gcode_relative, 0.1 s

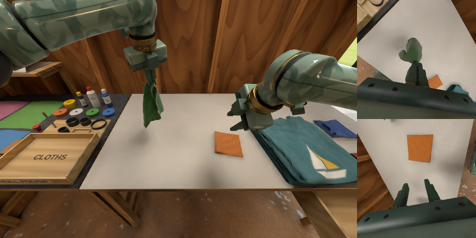R 489 -178 1044, 47 11 -88, -88 -4 -47, 41. L 604 94 1125, 26 3 -96, 54 -83 13, 3. Base. Head 0 40. Camera 181 0 1312, 76 0 -65, 0 -100 0

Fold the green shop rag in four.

T1 G91 G1 X0.1 Y5.0 Z1.3 A1.5 B-1.3 C-2.9 S37.9
T2 G91 G1 X1.6 Y-2.2 Z0.8 A-0.4 B0.3 C0.6 S4.7
